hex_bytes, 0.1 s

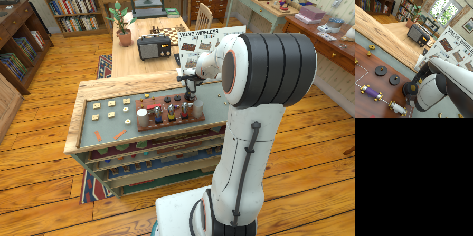R 69 615 683, 0 100 1, -22 -1 97, 24, tips 21 34 176, 21 95 177, 9 64 89, -14 61 79, -31 59 72. Base. Camera 673, 0 77 63, 100 0 0

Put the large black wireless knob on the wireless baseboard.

7FF8077B9800800800F0C800800800800800800800800800800800800800800800800800800
